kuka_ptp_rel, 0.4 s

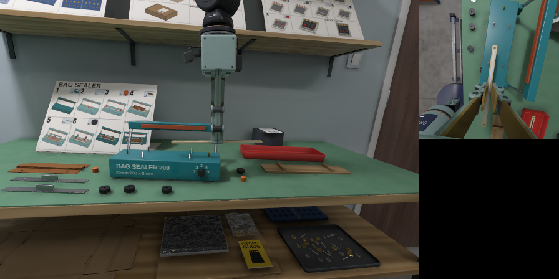R joints 44 24 122 -3 36 -35, 446 -422 127, -4 0 -100, -12 -99 1, 13. Torso joints 25. Base. Camera 540 101 237, -14 -96 -23, -99 13 4

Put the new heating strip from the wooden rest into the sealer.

PTP_REL {A1 -4.24, A2 4.92, A3 -9.24, A4 0.12, A5 3.99, A6 4.64}
GRIP(7.0)
